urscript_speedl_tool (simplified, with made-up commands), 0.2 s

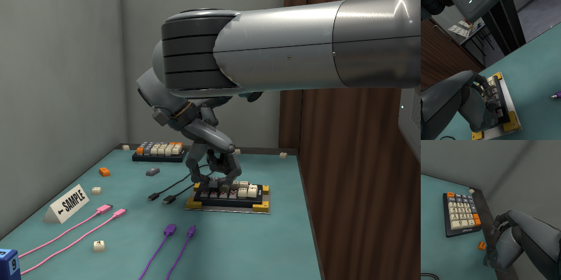R -22 299 1143, 0 100 -1, -60 1 80, 9, tips 17 28 107, 26 64 109, 6 44 74, -13 40 67. L 7 307 804, -1 100 -1, -100 -1 -7, 4, tips 17 -31 107, 25 -59 109, 6 -44 67, -13 -41 59. Camera 348, 0 26 97, 100 0 0

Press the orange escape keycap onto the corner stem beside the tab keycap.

right: speedl(in_tool([-0.015, 0.018, 0.051, 0.02, 0.04, 0.24]), a=5)
right: rq_move(231)
right: set_thumb([0.000, 0.000, 0.000])
right: set_index([0.000, 0.000, 0.000])
right: set_middle([0.000, 0.000, 0.000])
right: set_ring([0.000, 0.000, 0.000])
left: speedl(in_tool([0.000, 0.000, 0.000, 0.00, 0.00, 0.00]), a=5)
left: rq_move(255)
left: set_thumb([0.000, 0.000, 0.000])
left: set_index([0.000, 0.000, 0.000])
left: set_middle([0.000, 0.000, 0.000])
left: set_ring([0.000, 0.000, 0.000])
